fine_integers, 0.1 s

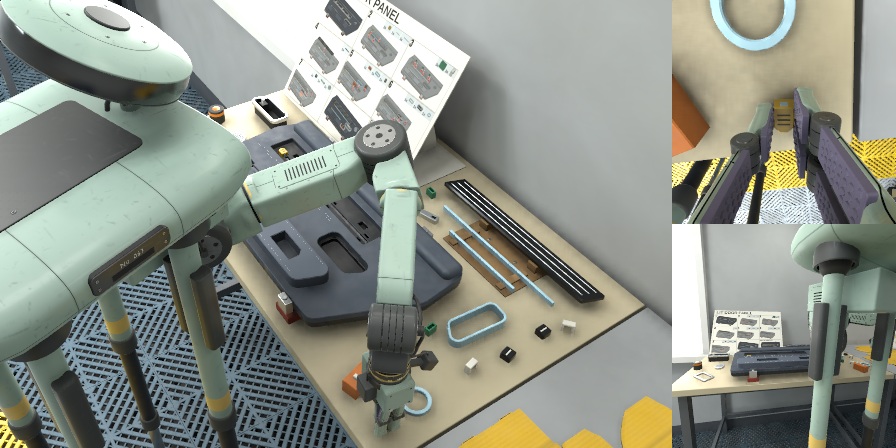R 224 -423 851, 0 0 -100, -46 -89 0, 15. Base. Camera -319 -746 1903, 57 45 -69, 62 -79 0
22370,-42252,85148,-30485,7487,-23,1510,0,0,0

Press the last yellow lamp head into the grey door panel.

22701,-41864,87548,-30452,7620,-23,709,-2,13,0
